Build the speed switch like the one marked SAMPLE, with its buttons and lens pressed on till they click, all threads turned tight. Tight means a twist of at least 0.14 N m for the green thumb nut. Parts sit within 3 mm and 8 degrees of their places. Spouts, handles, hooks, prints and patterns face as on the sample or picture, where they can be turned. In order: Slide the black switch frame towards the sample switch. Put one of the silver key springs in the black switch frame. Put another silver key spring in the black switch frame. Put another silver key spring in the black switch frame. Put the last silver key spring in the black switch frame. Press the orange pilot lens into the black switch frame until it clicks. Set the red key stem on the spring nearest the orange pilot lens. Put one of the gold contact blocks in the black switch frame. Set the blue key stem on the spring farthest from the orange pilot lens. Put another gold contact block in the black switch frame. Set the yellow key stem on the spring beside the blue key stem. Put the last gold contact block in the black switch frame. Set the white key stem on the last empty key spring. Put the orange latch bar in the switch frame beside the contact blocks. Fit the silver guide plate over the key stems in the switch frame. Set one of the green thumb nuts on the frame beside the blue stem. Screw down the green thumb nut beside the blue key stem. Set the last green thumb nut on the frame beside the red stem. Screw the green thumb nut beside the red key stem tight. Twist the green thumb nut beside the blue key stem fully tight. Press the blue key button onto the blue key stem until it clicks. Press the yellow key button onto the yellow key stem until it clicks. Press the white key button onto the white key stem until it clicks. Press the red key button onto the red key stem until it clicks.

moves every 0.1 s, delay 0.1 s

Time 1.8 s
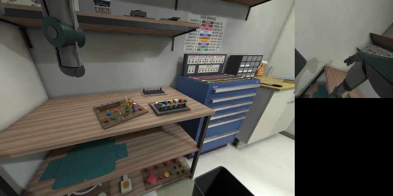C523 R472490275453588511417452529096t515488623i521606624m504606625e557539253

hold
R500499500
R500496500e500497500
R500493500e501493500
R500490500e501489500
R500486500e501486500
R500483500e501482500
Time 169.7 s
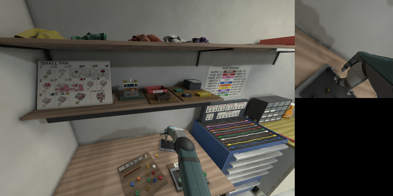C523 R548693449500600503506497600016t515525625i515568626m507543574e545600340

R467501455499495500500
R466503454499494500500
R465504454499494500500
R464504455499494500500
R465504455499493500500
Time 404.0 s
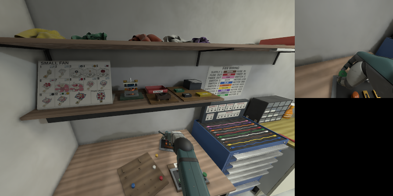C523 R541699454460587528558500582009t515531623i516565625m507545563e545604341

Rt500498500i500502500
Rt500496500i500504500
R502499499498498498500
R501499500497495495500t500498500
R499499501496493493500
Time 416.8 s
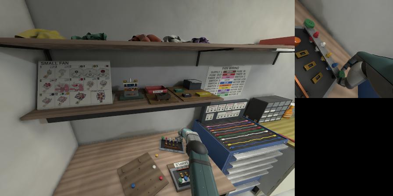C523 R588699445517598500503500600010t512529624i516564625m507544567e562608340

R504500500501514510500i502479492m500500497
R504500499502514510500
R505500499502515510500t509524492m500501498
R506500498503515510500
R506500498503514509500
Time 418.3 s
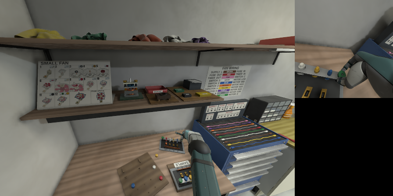C523 R588699445481598512554500584010t513530624i515564625m507545563e564605338

R504501497506512508500
R504501497505510507500t510523492
R503501497503506504500
hold
R503501498
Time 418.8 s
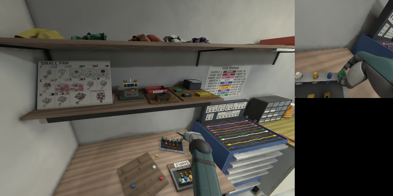C523 R588699445474594523566500575009t511530624i515564625m507545563e564603338

R503501498500501500500t512522492
Rt510517495i503484495
Rt503506499i500494499
R503500498t500499500i500501500
Rt500497500i499503500
R503498499t501495500i500505500
R501487499t503493500i500506499m500499505
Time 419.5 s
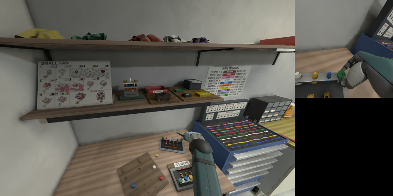C523 R589699445473593524567500574013t511528624i515567626m507545563e565603338

R498477497500500500500m500499506
R486474488499497499500t503495500m500500506
R473478479498494498500m499500506
R463488472498492497500m499499505
R459499469498491497500m500499504
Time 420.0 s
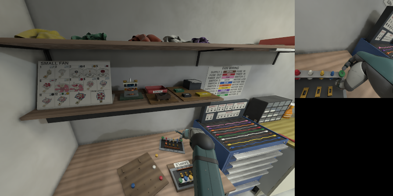C523 R581688438474594521563500578022t515521624i515573625m506544571e562590334

R457504467497490497500m500500502
R457505467497490497500
R456504467497490497500m500500501
R456504467498489497500
R456505467498488497500
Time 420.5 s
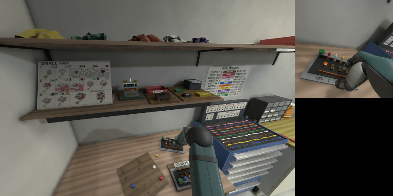C523 R559690420477596513547499588023t515521624i515573625m506543574e553576328

R456505467498488497500
R456504467498488497500
R455504467498487497500
R456504467498487496500
R456505467498486496500
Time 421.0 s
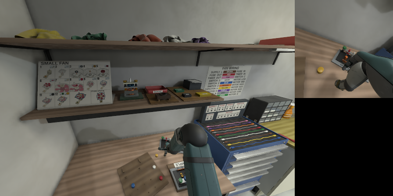C523 R536692401481598505526500597023t515521624i515573625m506543574e543568323

R456505467499486497500
R455504467499486497500
R455504467499485497500
R455504466500484496500
R455505466500484496500
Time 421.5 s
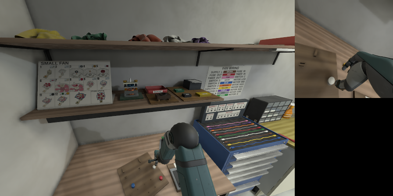C523 R514695383488599500499500600023t515521624i515573625m506543574e532563318

R455505465500484497500
R455504465500483497500
R455504466501482497500
R455504466501482497500
R455506465501482497500
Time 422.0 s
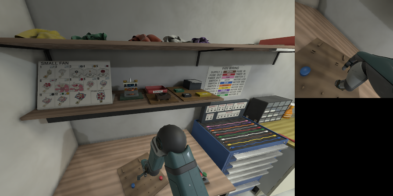C523 R491697365495600499467499594023t515521624i515573625m506543574e519562313

R458511467501483497500
R463518471501485498500
R476522481500491499500
R489521492500496500500
R496514498
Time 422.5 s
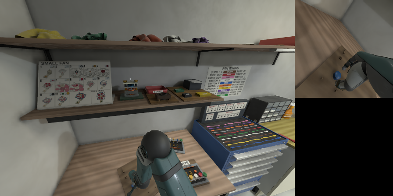C523 R474705352500600500445500583023t515521624i515573625m506543574e506566311

R499506499
R500502499
hold
hold
hold
hold
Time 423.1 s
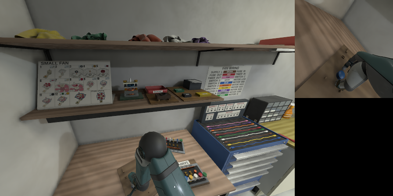C523 R474708351500600500444500583023t515521624i515573625m506543574e504569313

Rt500501500
Rt500506499i500495499m500500499
Rt500501500i500499500m500501500
Rt501506499i501494499m500500499
Rt500500501i499499501m500500501
Rt500503500i500498500m500499500
Rt500499501i499501501m500500501
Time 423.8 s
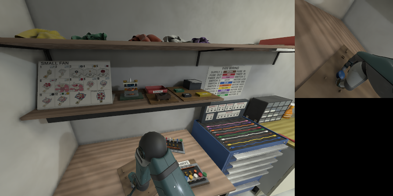C523 R474708351500600500444500583016t515525624i515569625m506543574e504569313

Rt500505499i500496499m500500499
Rt500503500i500497500m500501500
Rt500504500i500496500
hold
Rt500498500i500501500
Rt500504499i500496499
Rt501510497i502490497m500500497
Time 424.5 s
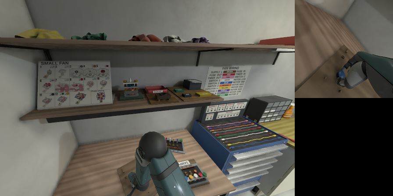C523 R474708351500600500444500583013t515528624i515567625m506544574e504569313

Rt501515496i502485496
Rm500500497
R500494501m500500497
R500484501m500500497
R508478507500502500500m500500497
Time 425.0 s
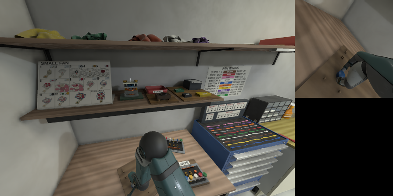C523 R474706351500600500444500583010t515530624i516564625m507544570e504569313

R521478519500507500500m500500497
R532482529500511500500
R539488535500512500500t502514496m500500497
R542492538500513499500
R543493539500513500500m500500497
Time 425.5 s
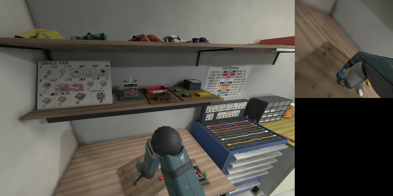C523 R488697364500600500458500591010t515530624i516564625m507544565e515562312

R544494539500512500500
R544494538500511499500
R544493538500511499500
R544493538501511500500
R544493538501510500500
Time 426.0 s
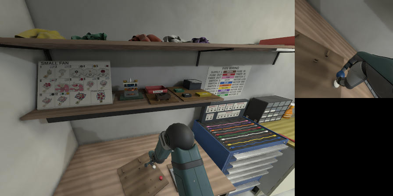C523 R510693385500600499480501598010t515530624i516564625m507544563e527563317

R544494538500510500500
R544493538500509500500
R544493538500509500500
R543493538501508500500
R543494537501507499500
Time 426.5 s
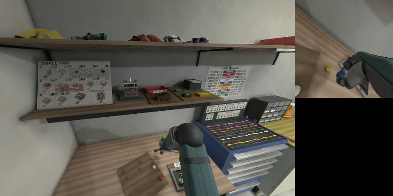C523 R533690406500600499498501600009t515530624i515564625m507544563e538567322

R543493537501507499500
R543493537500507500500
R542493537500507500500
R542494537501507500500
R542494537501506500500
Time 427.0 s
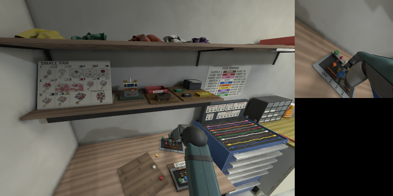C523 R555686426500600499511501599009t515530624i515564625m507544563e548576329

R542493537501506500500
R542496536501505500500
R539503535501504499500
R530511526501503500500
R516517513501502500500
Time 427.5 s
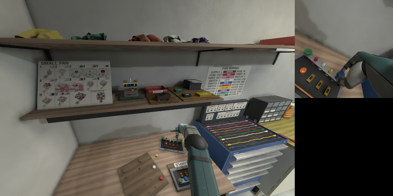C523 R576686445500600499520501598009t515530624i515564625m507544563e557594337

R505516504
R501509501
R500504500
R500501500
hold
